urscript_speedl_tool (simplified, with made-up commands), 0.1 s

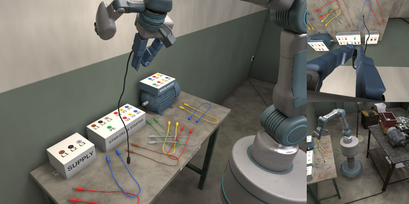R -38 220 584, -25 92 31, -85 -6 -53, 11. Base. Camera 731, 2 52 86, 100 -4 0

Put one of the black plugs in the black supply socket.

speedl(in_tool([-0.027, -0.082, 0.064, 0.00, 0.00, 0.00]), a=5)
rq_move(255)
set_base([0.000, 0.000, 0.00])
